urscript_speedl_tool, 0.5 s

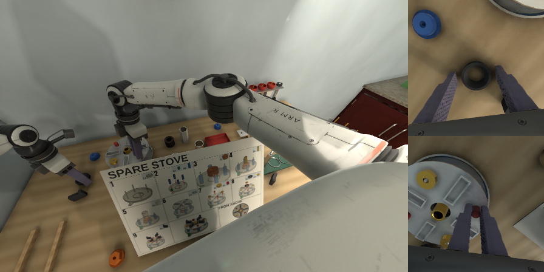R -272 464 313, -15 98 -15, 74 1 -68, 15. L -502 528 240, 0 100 0, 89 0 -46, 66. Base. Head -24 49. Camera 1369, 0 75 66, 100 0 0

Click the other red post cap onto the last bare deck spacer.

speedl(in_tool([-0.006, 0.000, -0.033, 0.00, 0.00, 0.00]), a=5) # right
rq_move(254) # right
speedl(in_tool([0.000, 0.000, 0.000, 0.00, 0.00, 0.00]), a=5) # left
rq_move(124) # left
set_base([0.000, 0.000, 0.000])
set_head([0.00, 0.00])
